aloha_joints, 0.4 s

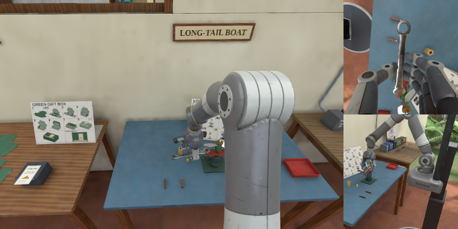R joints 0 26 4 112 -14 45 -19, 574 35 221, 6 1 -100, 97 22 6, 11, tips 0 -19 175, 30 16 178, 0 16 178, -30 15 178. Torso joints 807. Base. Camera 26 154 928, 78 -2 -63, -3 -100 0
[0.001, 0.458, 0.076, 1.952, -0.241, 0.784, -0.330, 0.08, 0.000, -0.019, 0.175, 0.030, 0.016, 0.178, 0.000, 0.016, 0.178, -0.030, 0.015, 0.178, 0.807, 0.000, 0.000, 0.000]

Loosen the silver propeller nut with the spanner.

[0.128, 0.463, 0.087, 1.843, -0.257, 0.897, -0.561, 0.00, 0.000, 0.006, 0.163, 0.030, 0.004, 0.173, 0.000, 0.002, 0.172, -0.030, 0.002, 0.172, 0.807, 0.000, 0.000, 0.001]
